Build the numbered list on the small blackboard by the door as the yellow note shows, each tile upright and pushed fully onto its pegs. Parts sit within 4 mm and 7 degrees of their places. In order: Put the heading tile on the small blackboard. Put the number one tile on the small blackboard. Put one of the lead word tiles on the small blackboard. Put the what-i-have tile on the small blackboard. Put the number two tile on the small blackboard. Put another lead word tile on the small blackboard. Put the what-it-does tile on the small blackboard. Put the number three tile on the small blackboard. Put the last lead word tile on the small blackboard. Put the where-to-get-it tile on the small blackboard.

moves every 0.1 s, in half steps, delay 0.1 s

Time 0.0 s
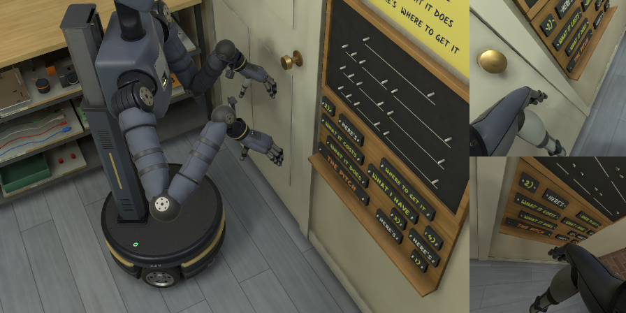C547 R502837561500600500600500496096t515488623i521606624m504606625r487607622l472604602e432823505 L501846649500600500400500504096t515512623i521394624m504394625r487393622l472396602e440861683

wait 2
Ri501500500r500489501l500498501
Ri502500500m501500500r500458494l502476507
Rm502500500r502436467l506446496
Rm502500500r503448447l507438468
Ri501500500r502476454l504461454
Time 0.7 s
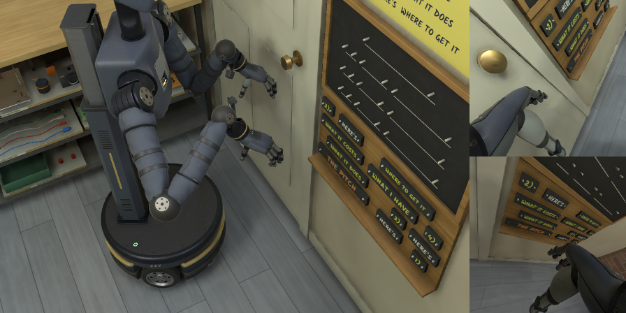C547 R502837561500600500600500495096t515488623i523605624m505606625r488565615l474579609e432823505 L501846649500600500400500504096t515512623i521394624m504394625r487393622l472396602e440861683

Rr501496475l502487462
Rr500500493l500501484
Rt500501500i500499500m500499500r500500497l501500495
R507500505501498494500t500509501i500488501m500491500l501500497 L495506503500498502500
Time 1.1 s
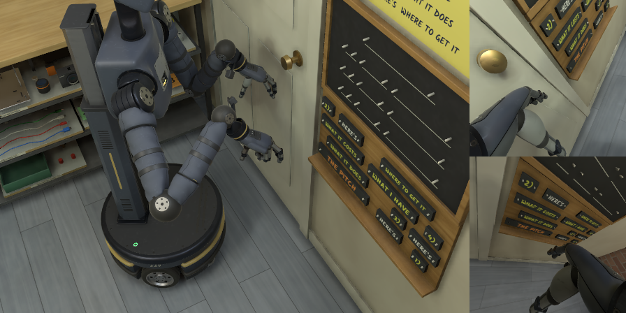C547 R502837561500600500600500495096t515488623i524605624m506606625r490540568l478539562e432823505 L501846649500600500400500504096t515512623i521394624m504394625r487393622l472396602e440861683

R518502512503498486500t500511501i500485501m500488500r500500499 L490514508499496504500
R532502522502496476500t500515501i500487500m500488500l500500499 L483526513499494504500
R543498530504494468500t500512500i500490500m500488500 L479534516499492506500
R544496535505494462500t500506500i500495500m500490500 L476540520499492508500
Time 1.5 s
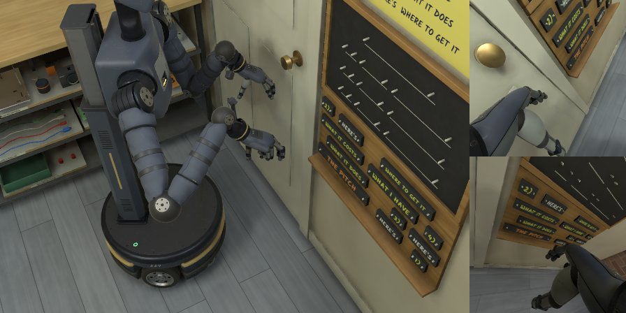C547 R506837564510600501600490497079t515499624i524591625m506595625r490540566l479539560e431825506 L499849650498600499400498502096t515512623i521394624m504394625r487393622l472396602e437862684

R542494534505494460500t500505500i500496500m500495500 L474540520498490510500
R536490535505494460500t500504500i500499500m501500500 L474540518498490510500
R530486534505494460500t500508500i500497500m500499500r500500498l500500499 L476542518501490508500e463506526
R524482535505492460500t500501500i500499500m500499500r500500499l501500500 L476542518501490508500e470504541
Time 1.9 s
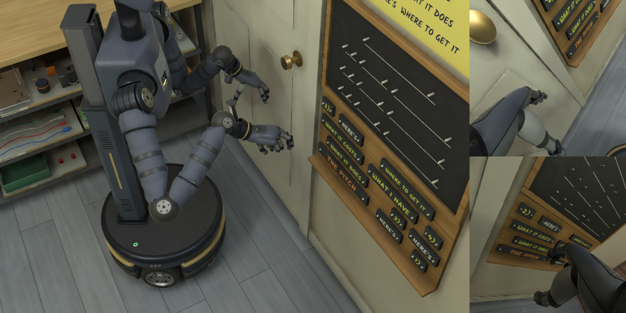C547 R517835571536593506593464501064t515507624i523585625m506587625r490540566l479539560e429832510 L494858654492600498400492495096t515512623i521394624m504394625r487393622l472396602e427864687

R520480536505492462500m500498500 L476540518499490508500e475500548
R516478535505494462500i500501500r500500501 L474540518499492508500e474498550
R512478535505494460500 L472540519498492510500e474496550
R506476534505494460500 L472538519498490510500e470496539
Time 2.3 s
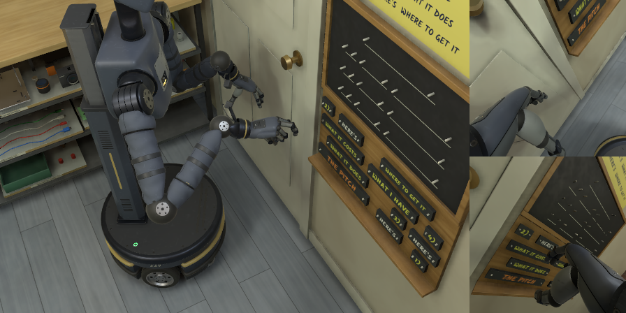C547 R522830580563577512577436504061t515509624i523584625m506586625r490540566l479539560e424842517 L487868658485599497402485487096t515512623i521394624m504394625r487393622l472396602e420864699

R502474533505494462500 L472536517499490508500e463498526
R498474532505494462500 L470536517499490508500
R496474532505494460500 L470536519499490508500
R490474531507494461500 L470536519499490508500
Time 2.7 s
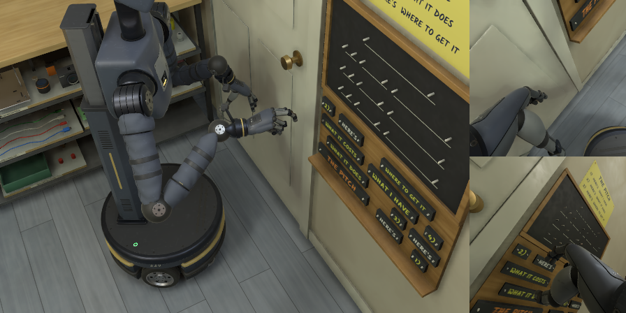C547 R523824587579558517559419504061t515509624i523585625m506585625r490540566l479539560e419848524 L482875662480598494404479481096t515512623i521394624m504394625r487393622l472396602e413864703

R486472532507492461500 L470538519501492508500
R480472531505492460500 L473538515499492508500
R476476530505494462500 L473538515498490510500
R470476529505494462500 L473538515498490510500
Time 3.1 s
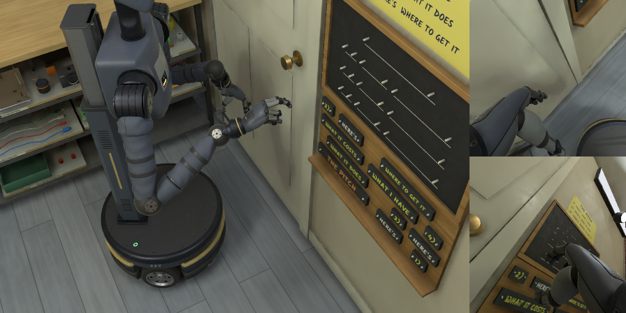C547 R521817594591532524533406503061t515509624i523585625m506585625r490540566l479539560e409859541 L475883665475596492407473475096t515512623i521394624m504394625r487393622l472396602e404863705

R466478528505494462500 L470536517499490508500
R467484524504494466500 L475532514499492506500
R470488519503494472500e470494620 L480526510501494506500
R482490511503496482500e487494559 L489516506501496504500
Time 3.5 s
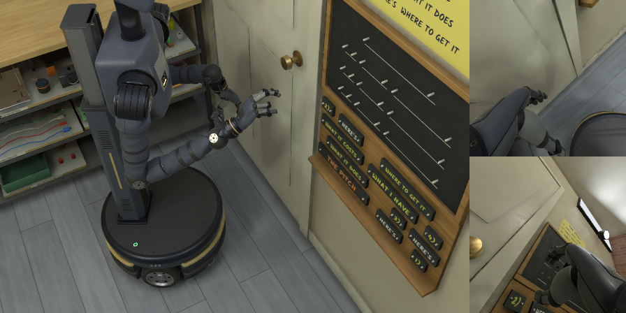C547 R513812600596505529505400500061t515509624i523585625m506585625r490540566l479539560e394864581 L469891669469594488411467469096t515512623i521394624m504394625r487393622l472396602e395861707

R493496503501498492500e496498520
Re502500502
hold
hold
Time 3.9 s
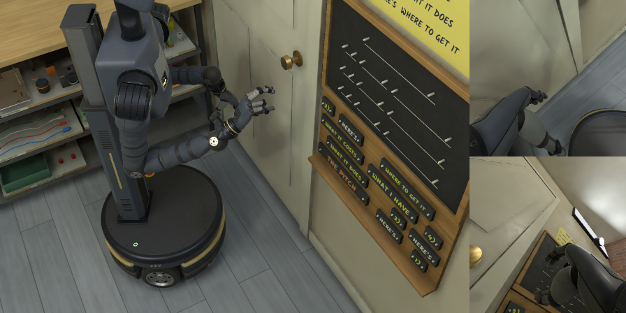C547 R512811601595499530499400500061t515509624i523585625m506585625r490540566l479539560e394864583 L468893669468594488412466467096t515512623i521394624m504394625r487393622l472396602e395861707

B500500497
B500500490
B500500479
R498500498 B500500468
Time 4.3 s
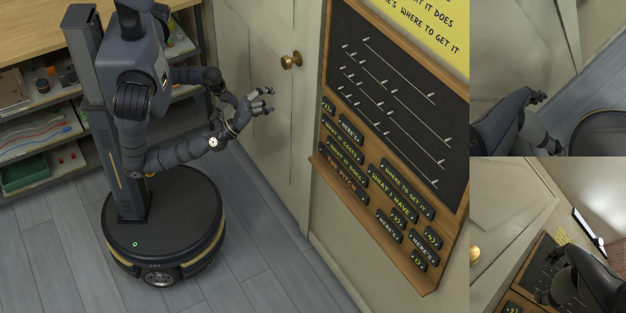C547 R511811599596499529499400500061t515509624i523585625m506585625r490540566l479539560e393864583 L468893668468594489411466469096t515512623i521394624m504394625r487393622l472396602e396861707

B500500458
B500500450
R500500498500502500500 L500500498 B500500442
B500500435
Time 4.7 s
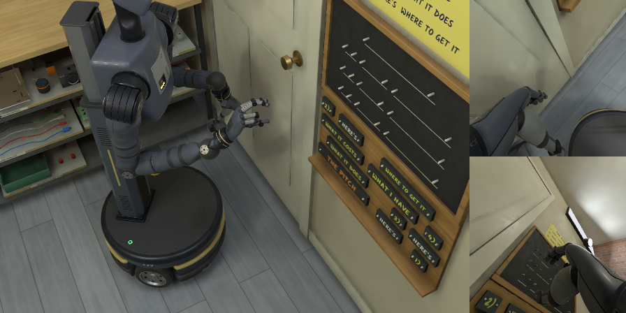C547 R506811584599499516499400500061t515509624i523585625m506585625r490540566l479539560e388864583 L473893658466594493408466481096t515512623i521394624m504394625r487393622l472396602e404861706

B500500428
B500500424
B500500421
B500500419
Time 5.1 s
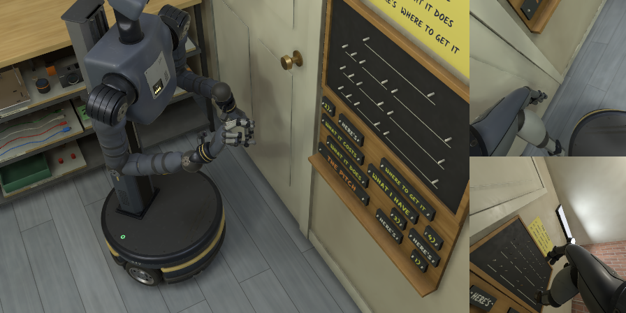C547 R493811560600499494499400500061t515509624i523585625m506585625r490540566l479539560e378864586 L477893639466594501406466501096t515512623i521394624m504394625r487393622l472396602e420861701

B500500419
B500500420
B500500422
B500500425
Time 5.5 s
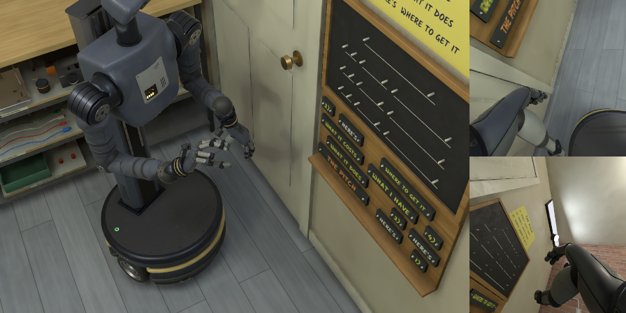C547 R474811538595499470499400500061t515509624i523585625m506585625r490540566l479539560e368864590 L476893619467594509409466523096t515512623i521394624m504394625r487393622l472396602e436861693

B500500431
B500500437
B500500445
B500500453
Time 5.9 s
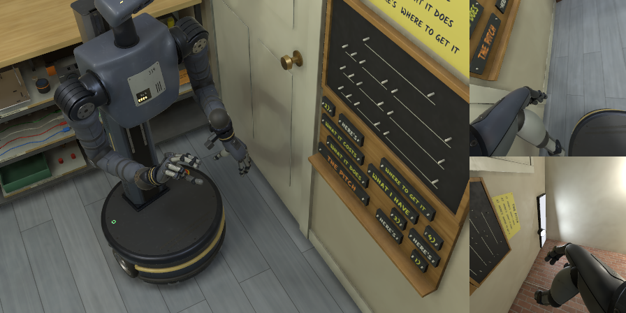C547 R453811524587499452499400501061t515509624i523585625m506585625r490540566l479539560e360864596 L472893602469594515416466541096t515512623i521394624m504394625r487393622l472396602e448861682

B500500463
L500500502 B500500472
B500500483
R502500502 B501500493
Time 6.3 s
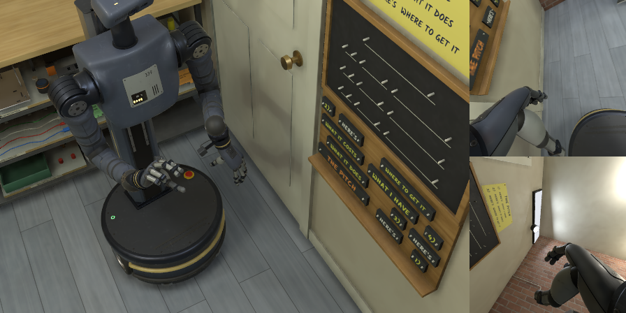C547 R442811518582499442499400501061t515509624i523585625m506585625r490540566l479539560e356864601 L469893594471594518420466550096t515512623i521394624m504394625r487393622l472396602e454861675

B507500499
R502500500 B519500500
B533500500
B545500500
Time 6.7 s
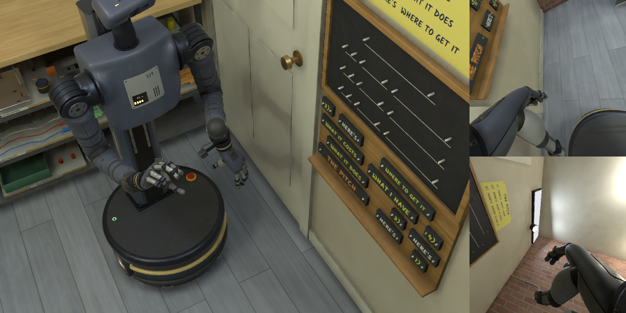C547 R444810514581498442499400501061t515509624i523585625m506585625r490540566l479539560e358864598 L472892590471594518420466550096t515512623i521394624m504394625r487393622l472396602e457861672

R503502494500498500500 B555500500
B561500499
B563500499
B561500499
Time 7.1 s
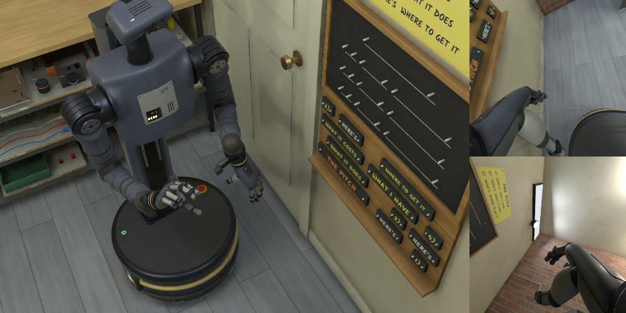C547 R458811494582499443499400501061t515509624i523585625m506585625r490540566l479539560e371864579 L485893570471594518421466550096t515512623i521394624m504394625r487393622l472396602e469861654

B556500499
B549500499
B538500499
B525500500
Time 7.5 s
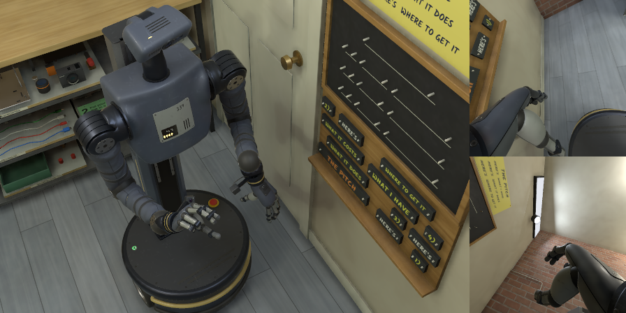C547 R471811474582499442499400501061t515509624i523585625m506585625r490540566l479539560e384864560 L498893551471594519421466550096t515512623i521394624m504394625r487393622l472396602e483861634

B511500500
B503500504
B499500511
B499500521
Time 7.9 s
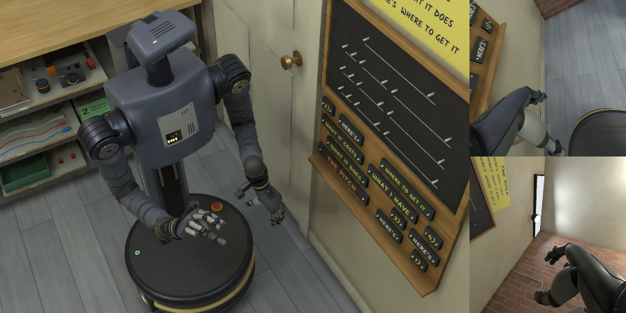C547 R474810471582498443499400501061t515509624i523585625m506585625r490540566l479539560e388864554 L501893548471594518420466550096t515512623i521394624m504394625r487393622l472396602e487861628

R504502499 L502500500 B500500530
L502500502 B500500539
B500500546
R500498502 B500500553
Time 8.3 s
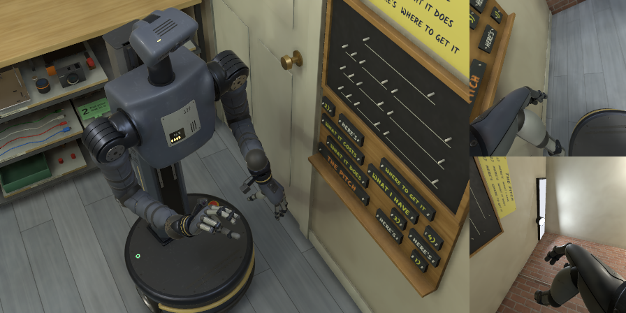C547 R485811477587499451499400501061t515509624i523585625m506585625r490540566l479539560e391864551 L504893555469594516416466542096t515512623i521394624m504394625r487393622l472396602e483861633

B500500560
B500500567
L500500502500498500500 B500500572
B500500575
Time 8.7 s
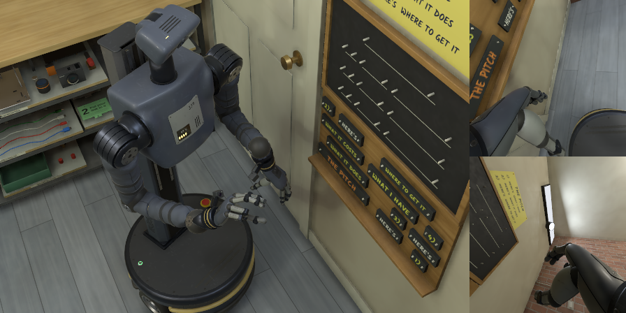C547 R504811490595499468499400501061t515509624i523585625m506585625r490540566l479539560e397864546 L508893571467594510410466526096t515512623i521394624m504394625r487393622l472396602e473861643

B500500579
R500500502 B500500582
B500500583
B500500583
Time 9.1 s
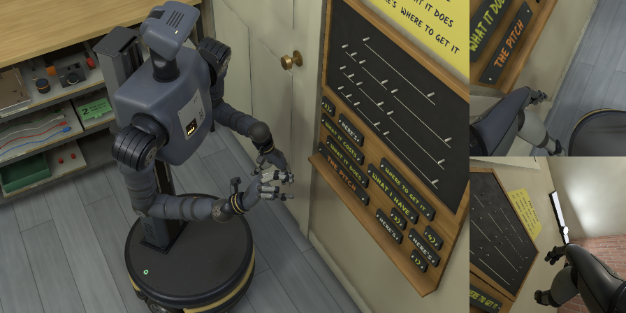C547 R526811514600499494499400500061t515509624i523585625m506585625r490540566l479539560e409864540 L509893593466594500406466500096t515512623i521394624m504394625r487393622l472396602e454861655

B500500583
B500500582
B500500580
B500500576
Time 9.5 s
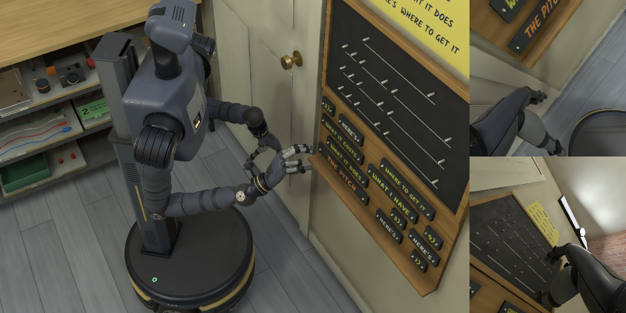C547 R538811538599499516499400500061t515509624i523585625m506585625r490540566l479539560e418864538 L505893611466594493408466480096t515512623i521394624m504394625r487393622l472396602e440861659

B500500571
B500500566
R500500498 B500500560
B500500554
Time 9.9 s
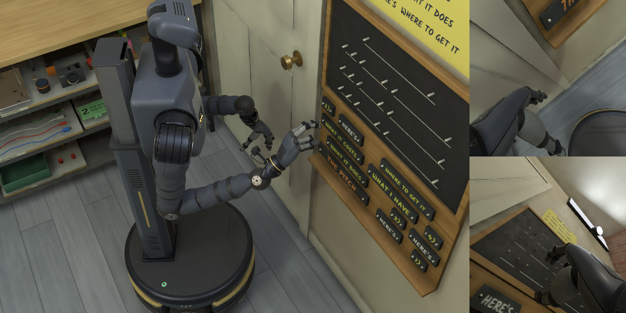C547 R546811565593499538499400500061t515509624i523585625m506585625r490540566l479539560e430864538 L496893629469594485415466460096t515512623i521394624m504394625r487393622l472396602e420861660

B500500546
B500500538
L502500498 B500500530
R500500498 B500500521
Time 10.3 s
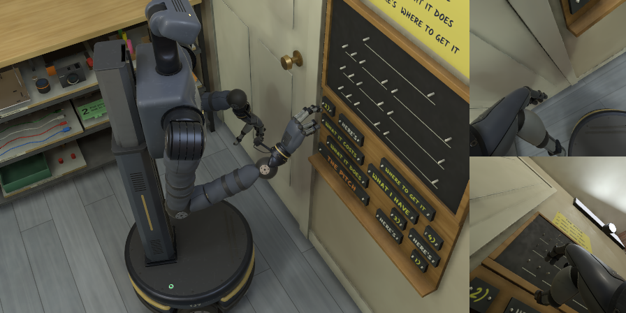C547 R547811578588499548499400499061t515509624i523585625m506585625r490540566l479539560e434864538 L491893636471594482420466451096t515512623i521394624m504394625r487393622l472396602e413861660

B500500512
L500500500500502500500
hold
hold
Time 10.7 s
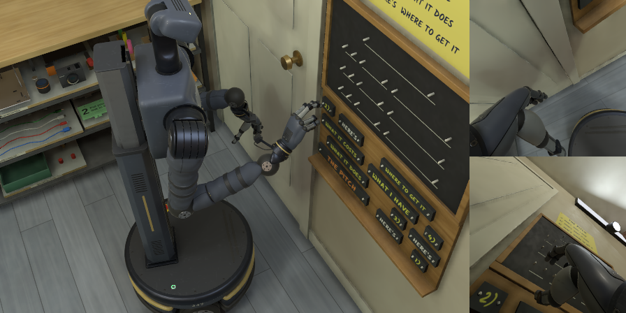C547 R547811582586499551499400499061t515509624i523585625m506585625r490540566l479539560e436864539 L489893638471594481421466449096t515512623i521394624m504394625r487393622l472396602e410861659

B500500500
R500506500e500506500 L500506500e500506500
R500514500e500514500 L500514500e500514500
R500524500e500524500 L500524500e500524500
R500530500e500532500 L500530500e500532500
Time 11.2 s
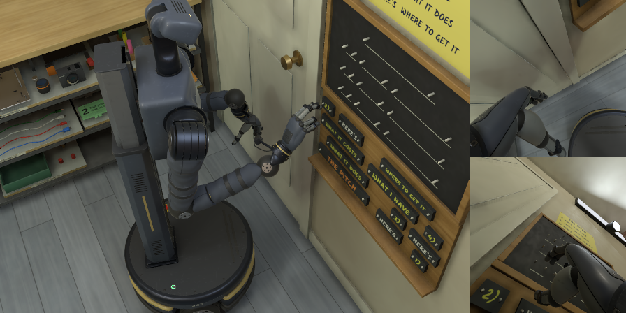C547 R547813582586499551499400499061t515509624i523585625m506585625r490540566l479539560e436865539 L490895638471594481421466449096t515512623i521394624m504394625r487393622l472396602e410862659

R500538500e500538500 L500538500e500538500
R500544500e498540502 L500544500e498540500
R500552500e495540507 L500552500e496540499
R500550500e495540505 L500548500e498540500
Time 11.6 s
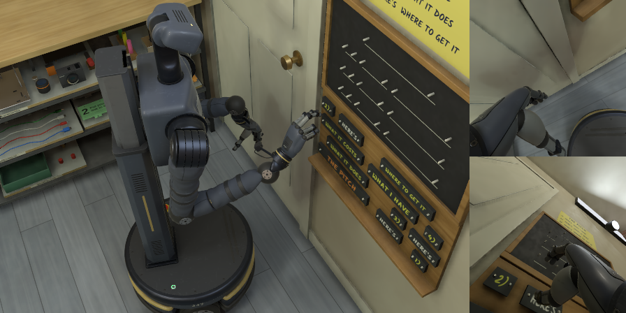C547 R547822582586498551499400499061t515509624i523585625m506585625r490540566l479539560e436873539 L490904638471594482421466449096t515512623i521394624m504394625r487393622l472396602e410870659

R500542500e500542502 L500542500e500542500
R500542500e500542500 L500542500e500542500
R500544500e500542500 L500544500e500542500
R500540500e500542498 L498540500e500542500
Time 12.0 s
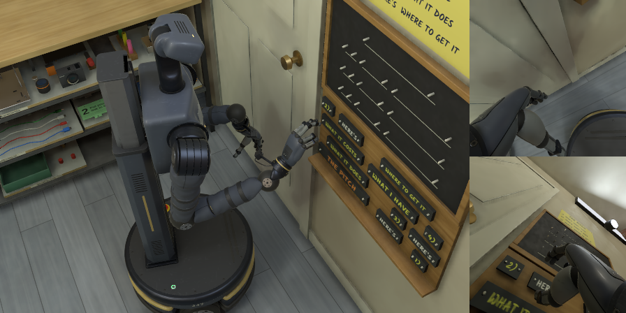C547 R547832582586498551499400499061t515509624i523585625m506585625r490540566l479539560e435882540 L490914638471594481421466449096t515512623i521394624m504394625r487393622l472396602e409879659

R500540500e500542498 L498540500e500542500
R500542500e500542500 L500542500e500542500
R500542500e500542500 L500542500e500542500
R500540500e502542498 L500540500e502542500
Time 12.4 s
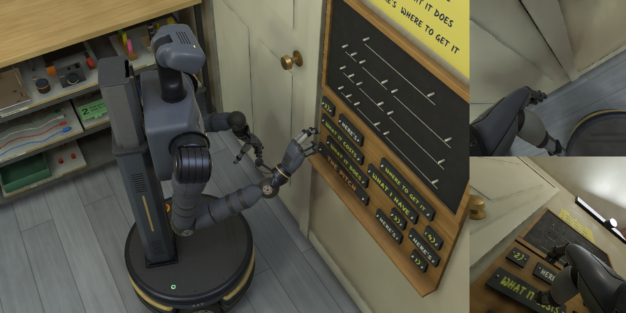C547 R547841582586499551499400499061t515509624i523585625m506585625r490540566l479539560e435891540 L489923638471594482421466449096t515512623i521394624m504394625r487393622l472396602e409888659

R500542500e500542500 L500542500e500542500
R500542500e500542500 L500540500e500542500
R500542500e500542500 L500542500e500542500
R500540500e500542500 L500542500e500542500
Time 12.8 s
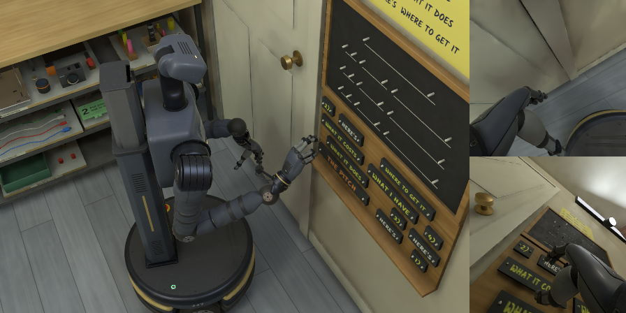C547 R547850582586499551499400499061t515509624i523585625m506585625r490540566l479539560e435900540 L489932638471594481421466449096t515512623i521394624m504394625r487393622l472396602e409897659

R500540500e500542498 L500540500e500542500
R500542500e500542500 L500540500e500542500
R500544500e500542500 L500544500e500542500
R500542500e500542498 L500542500e500542500
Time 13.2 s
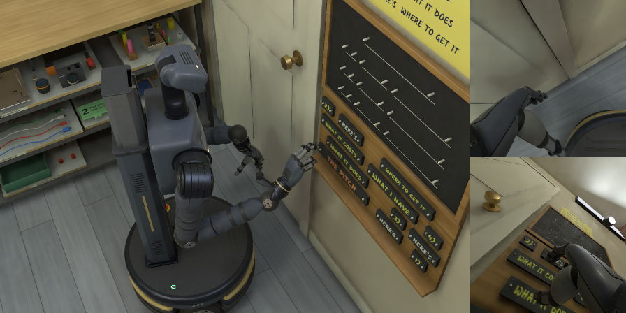C547 R547860582586498551499400499061t515509624i523585625m506585625r490540566l479539560e435911540 L489942638471594481421466449096t515512623i521394624m504394625r487393622l472396602e409908659

R500540500e500542498 L500540500e500542500
R500540500e500542500 L500540500e500542500
R500540500e500542500 L500540500e500542500
R500540500e500542500 L500542500e500542500
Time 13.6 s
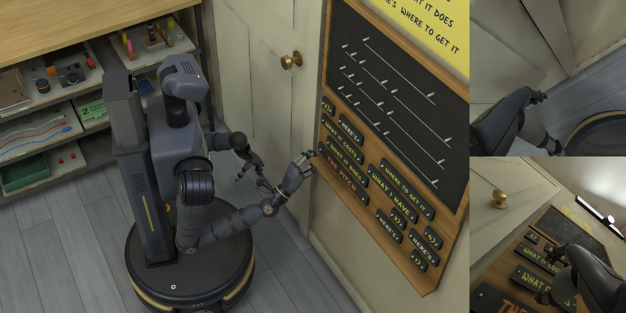C547 R547869582586499551499400499061t515509624i523585625m506585625r490540566l479539560e435920540 L489951638471594481421466449096t515512623i521394624m504394625r487393622l472396602e409917659

R500542500e500542500 L500542500e500542500
R500542500e500542500 L500542500e500542500
R500542500e500542500 L500540500e500542500
R500542500e500542500 L500542500e500542500
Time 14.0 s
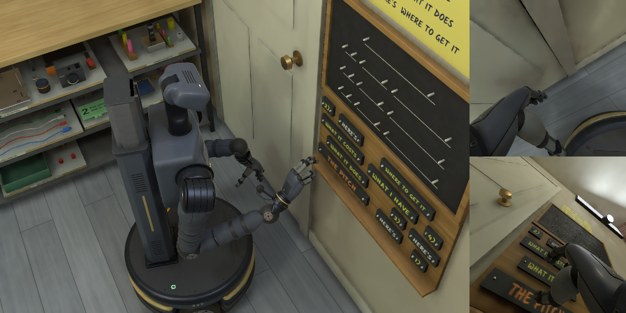C547 R547878582586498551499400499061t515509624i523585625m506585625r490540566l479539560e435929540 L489960638471594481421466449096t515512623i521394624m504394625r487393622l472396602e409926659

R500538500e500542498 L500538500e502542500
R500532500e505542495 L500532500e504542501
R500524500e506538491 L500524500e504538499
R500516500e503524494 L500516500e502524498
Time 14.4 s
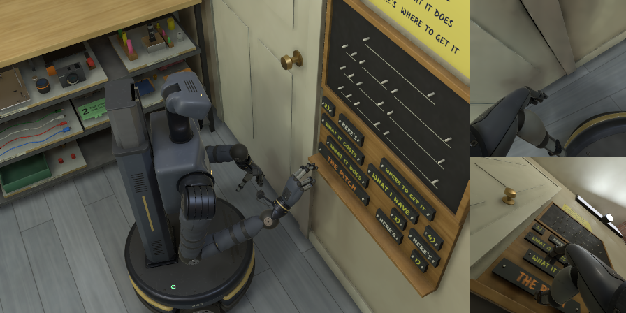C547 R547884582586499551499400499061t515509624i523585625m506585625r490540566l479539560e436936539 L489966638471594481421466449096t515512623i521394624m504394625r487393622l472396602e410933659

Re500510498 L500508500e502510500
hold
R500502500
hold
hold
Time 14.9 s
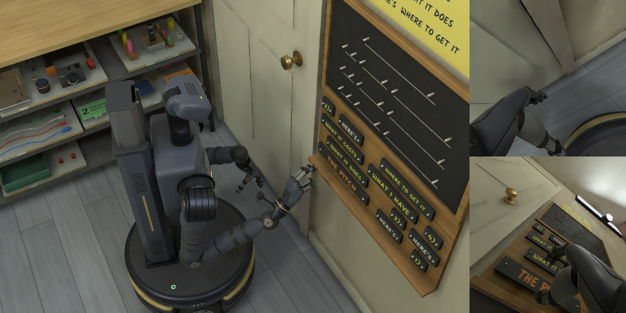C547 R547885582586498551499400499061t515509624i523585625m506585625r490540566l479539560e437939539 L489968638471594481421466449096t515512623i521394624m504394625r487393622l472396602e410936659

R509500496
R518498491500502500500e521504486
R531496487500504500500e535506478
R543496486500504500500e547506478
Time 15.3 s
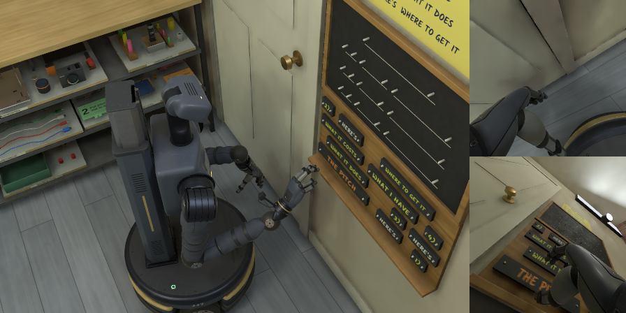C547 R549885581587498550499400499061t515509624i523585625m506585625r490540566l479539560e439940537 L489968638471594481421466449096t515512623i521394624m504394625r487393622l472396602e410936659

R557496486500504500500e558506484
R563496491500506500500e562504497
R557496502e554502506
R547498509500504500500e545498508
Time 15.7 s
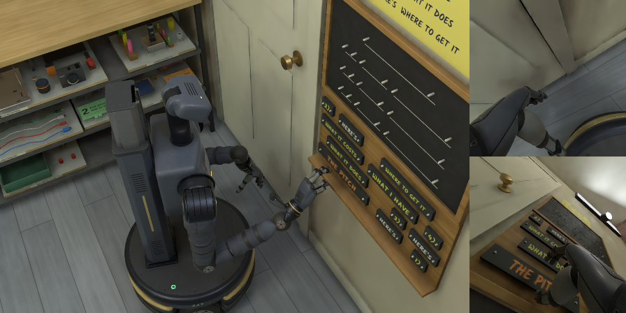C547 R561884578588498547498400499061t515509624i523585625m506585625r490540566l479539560e450941534 L489968638471594482421466449096t515512623i521394624m504394625r487393622l472396602e410936659

R538500513e537498507
R532500514e532498504
R524500513e526498505
R517502509e515498507
